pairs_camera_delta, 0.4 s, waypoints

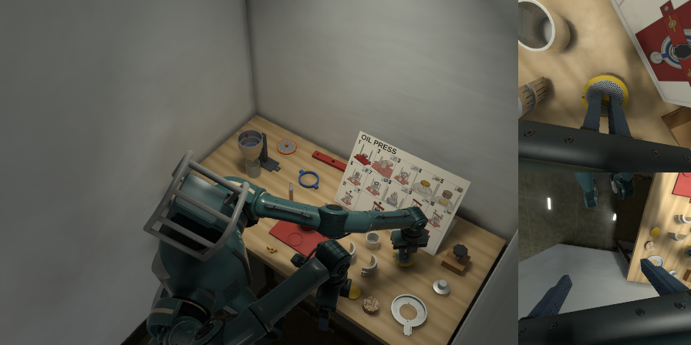R 169 318 1182, 6 66 75, 30 -73 62, 110. L 505 285 1690, 6 67 74, 100 -8 -1, 13. Base. Camera 2307, -6 -66 -75

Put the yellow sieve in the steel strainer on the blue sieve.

R: position x=+0 y=+0 z=+0 | L: position x=-17 y=-60 z=-53 rotation rx=-0.7 ry=-7.4 rz=-8.7 grip=-12 | base forward=+0 left=+0 turn_left=+0.0
